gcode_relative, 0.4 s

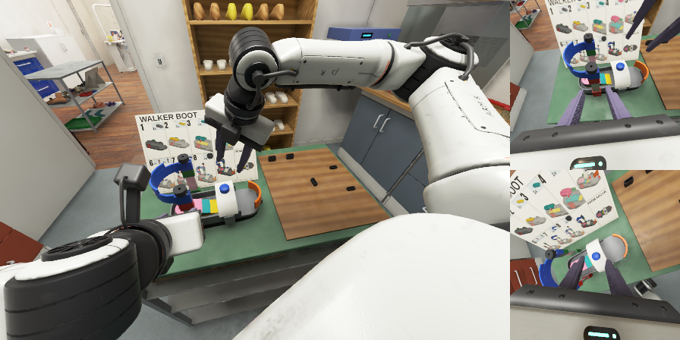R 465 -195 239, 37 4 -93, -78 -52 -33, 50. L 404 -31 199, 67 -25 -70, -35 -94 0, 50. Base. Head -35 42. Camera 139 -48 524, 61 -42 -67, -57 -82 0

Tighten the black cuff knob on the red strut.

M2
